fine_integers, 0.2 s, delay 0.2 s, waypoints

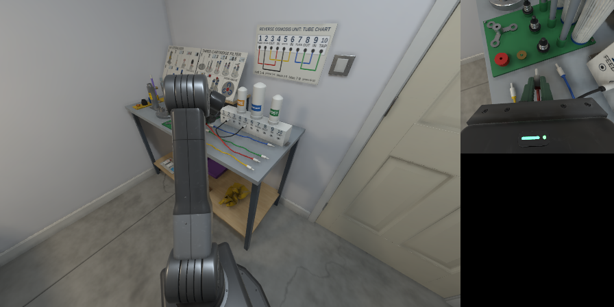R 758 -224 73, 63 15 -76, 23 -97 -1, 12. Camera -89 -34 512, 72 -30 -62, -38 -92 0
75779,-22371,7284,-28497,-3288,-10551,1208

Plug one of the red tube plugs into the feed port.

80378,-27376,8269,-30003,2755,-11085,47
